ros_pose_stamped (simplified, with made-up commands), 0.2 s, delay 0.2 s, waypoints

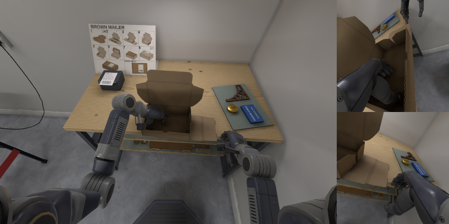R 389 -247 869, 20 19 -96, 93 -33 13, 53, tips 15 13 124, 21 80 125, 4 81 125, -12 81 122, -28 83 109. L 495 56 867, 1 0 -100, -41 91 0, 61, tips 15 -10 124, 21 -86 125, 4 -87 125, -12 -88 122, -27 -90 109. Base. Head 0 52. Camera 104 -1 1474, 62 0 -79, 0 -100 0
right_pose: {position: {x: 0.3892, y: -0.2466, z: 0.8685}, orientation: {x: -0.804, y: -0.578, z: -0.138, w: 0.018}}
right_gripper: {position: 0.0526}
right_thumb: {thumb_x: 0.0154, thumb_y: 0.0129, thumb_z: 0.1242}
right_index: {index_x: 0.0209, index_y: 0.0804, index_z: 0.1251}
right_middle: {middle_x: 0.0040, middle_y: 0.0806, middle_z: 0.1252}
right_ring: {ring_x: -0.0122, ring_y: 0.0814, ring_z: 0.1216}
right_little: {little_x: -0.0276, little_y: 0.0829, little_z: 0.1094}
left_pose: {position: {x: 0.4953, y: 0.0559, z: 0.8669}, orientation: {x: -0.208, y: 0.978, z: 0.001, w: 0.006}}
left_gripper: {position: 0.0610}
left_thumb: {thumb_x: 0.0153, thumb_y: -0.0100, thumb_z: 0.1241}
left_index: {index_x: 0.0212, index_y: -0.0855, index_z: 0.1249}
left_middle: {middle_x: 0.0043, middle_y: -0.0866, middle_z: 0.1247}
left_ring: {ring_x: -0.0123, ring_y: -0.0881, ring_z: 0.1217}
left_little: {little_x: -0.0273, little_y: -0.0902, little_z: 0.1089}
base: {forward: 0.0000, left: 0.0000, turn_left: 0.000}
head: {pan: 0.000, tilt: 0.906}

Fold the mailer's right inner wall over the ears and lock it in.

right_pose: {position: {x: 0.3939, y: -0.2310, z: 0.8412}, orientation: {x: -0.807, y: -0.575, z: -0.136, w: 0.015}}
right_gripper: {position: 0.0528}
right_thumb: {thumb_x: 0.0153, thumb_y: 0.0131, thumb_z: 0.1242}
right_index: {index_x: 0.0209, index_y: 0.0805, index_z: 0.1251}
right_middle: {middle_x: 0.0039, middle_y: 0.0802, middle_z: 0.1252}
right_ring: {ring_x: -0.0122, ring_y: 0.0812, ring_z: 0.1216}
right_little: {little_x: -0.0276, little_y: 0.0827, little_z: 0.1094}
left_pose: {position: {x: 0.4924, y: 0.0570, z: 0.8520}, orientation: {x: -0.206, y: 0.978, z: 0.002, w: 0.000}}
left_gripper: {position: 0.0643}
left_thumb: {thumb_x: 0.0155, thumb_y: -0.0092, thumb_z: 0.1242}
left_index: {index_x: 0.0214, index_y: -0.0863, index_z: 0.1255}
left_middle: {middle_x: 0.0043, middle_y: -0.0868, middle_z: 0.1249}
left_ring: {ring_x: -0.0123, ring_y: -0.0885, ring_z: 0.1214}
left_little: {little_x: -0.0273, little_y: -0.0900, little_z: 0.1089}
base: {forward: 0.0002, left: 0.0001, turn_left: 0.000}
head: {pan: -0.012, tilt: 0.899}
